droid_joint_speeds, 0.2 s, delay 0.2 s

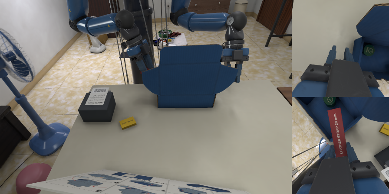R joints -39 -30 135 2 -81 -4, 271 -47 920, 28 28 -92, 69 -72 -1, 38. L joints 20 -15 118 19 -78 -37, 436 265 897, 49 -17 -86, -31 -95 1, 28. Torso joints 750. Base. Camera 908 -182 1323, -74 13 -65, 24 97 -8

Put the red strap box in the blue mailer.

[0.00, 0.67, -0.54, 0.35, -0.18, -0.81, 0.64, 0.01, 0.00, 0.00, 0.01, 0.00, -0.01, 0.70, 0.000, 0.000, 0.000, 0.00]
